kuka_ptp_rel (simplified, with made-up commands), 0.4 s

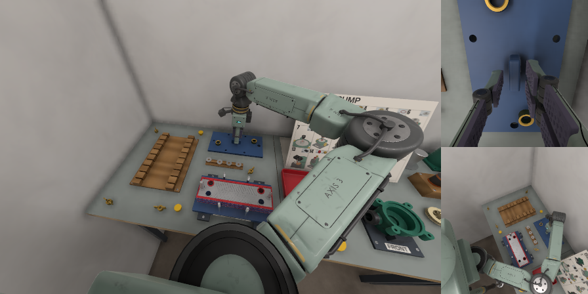R joints 50 107 -91 102 -73 85 -39, 728 18 49, 0 0 -100, 100 0 0, 27. Torso joints 589. Base. Camera 234 13 518, 66 11 -74, 16 -99 0

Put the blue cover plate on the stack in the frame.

PTP_REL {A1 -0.35, A2 -1.05, A3 -1.40, A4 0.28, A5 -1.17, A6 -1.03, A7 0.32}
GRIP(26.0)
